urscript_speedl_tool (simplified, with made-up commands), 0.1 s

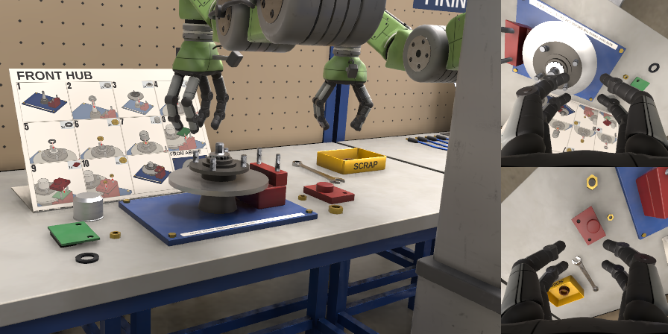R 212 193 1246, 0 100 1, -100 0 -6, 55, tips 19 -36 147, 18 36 147, -18 36 147, -18 -36 147. L -91 171 1025, 0 100 1, -55 1 -84, 45, tips 19 30 147, 18 -30 146, -18 -30 147, -18 30 147. Base. Camera 364, 1 24 97, 100 -5 0

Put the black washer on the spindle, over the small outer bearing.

right: speedl(in_tool([0.000, 0.000, 0.000, 0.00, 0.00, 0.00]), a=5)
right: rq_move(144)
right: set_thumb([0.000, 0.000, 0.000])
right: set_index([0.000, 0.000, 0.000])
right: set_middle([0.000, 0.000, 0.000])
right: set_ring([0.000, 0.000, 0.000])
left: speedl(in_tool([-0.001, 0.242, 0.018, 0.01, 0.01, 0.37]), a=5)
left: rq_move(164)
left: set_thumb([0.000, 0.000, 0.000])
left: set_index([0.000, 0.000, 0.000])
left: set_middle([0.000, 0.000, 0.000])
left: set_ring([0.000, 0.000, 0.000])
set_base([0.000, 0.000, 0.00])
